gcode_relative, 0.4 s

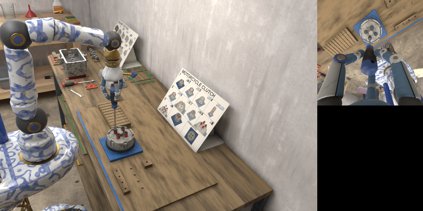R 397 -38 307, 0 -1 -100, -95 -33 0, 29, tips 0 -24 148, 19 8 149, -16 16 150. Base. Camera -36 -923 919, 51 66 -56, 82 -57 7

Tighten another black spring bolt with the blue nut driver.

G91 G1 X0.0 Y0.0 Z0.0 A0.0 B0.0 C0.0 S36.9
M100 (thumb) 0.0 -8.2 -0.2
M100 (index) 7.9 0.3 1.2
M100 (middle) -10.6 2.1 0.3
